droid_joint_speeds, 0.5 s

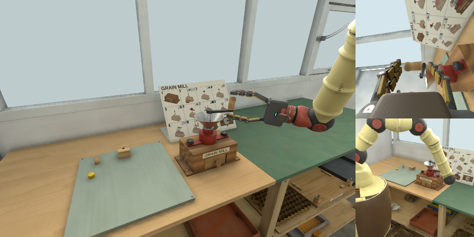R joints 64 38 48 68 96 91 -60, 543 -428 221, 93 35 7, 4 10 -99, 82. Torso joints 342. Base. Camera 231 163 428, 68 -63 -38, -69 -73 -2

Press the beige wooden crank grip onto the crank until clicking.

[0.00, 0.01, -0.01, -0.01, -0.01, 0.00, 0.01, 0.69, 0.000, 0.000, 0.000, 0.000]
